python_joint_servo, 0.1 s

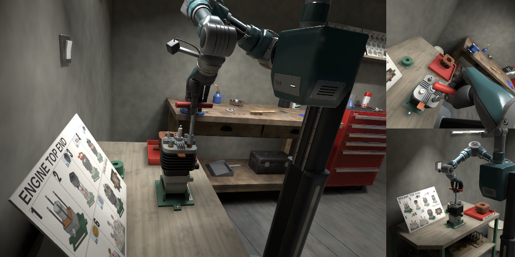R joints 112 4 -113 104 -71 103 1, 409 14 1118, -1 -1 -100, 1 -100 1, 1, tips 16 37 124, 21 48 123, 4 57 125, -13 56 122, -28 68 110. Torso joints 818. Base. Camera 574 645 1265, -26 -92 -30, -97 23 12
arm.servo_j([1.957, 0.077, -1.969, 1.814, -1.241, 1.800, 0.010])
arm.gripper.move(0.001)
arm.move_thumb(0.016, 0.037, 0.124)
arm.move_index(0.021, 0.048, 0.123)
arm.move_middle(0.004, 0.057, 0.125)
arm.move_ring(-0.013, 0.056, 0.122)
arm.move_little(-0.028, 0.068, 0.110)
torso.move(0.818)
base.move(0.000, 0.000, 0.000)

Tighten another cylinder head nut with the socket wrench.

arm.servo_j([1.956, 0.078, -1.970, 1.812, -1.242, 1.800, 0.008])
arm.gripper.move(0.000)
arm.move_thumb(0.016, 0.036, 0.124)
arm.move_index(0.021, 0.049, 0.123)
arm.move_middle(0.004, 0.058, 0.125)
arm.move_ring(-0.013, 0.057, 0.122)
arm.move_little(-0.028, 0.069, 0.110)
base.move(0.000, 0.000, 0.001)
